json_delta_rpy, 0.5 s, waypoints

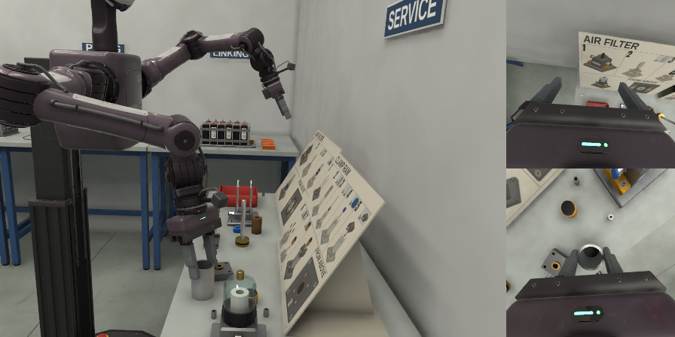R 397 -451 63, 21 -14 -97, -57 -82 0, 47. L 610 251 324, 45 2 -89, 4 -100 0, 110. Base. Camera 485 -1217 462, 1 97 -23, 100 0 4

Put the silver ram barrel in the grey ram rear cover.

{"right": {"position": {"x": -6.8, "y": 40.4, "z": 48.6}, "rotation": {"roll": 3.4, "pitch": -2.9, "yaw": 2.8}, "grip": 0.33}, "left": {"position": {"x": 0.2, "y": -0.5, "z": -0.1}}}
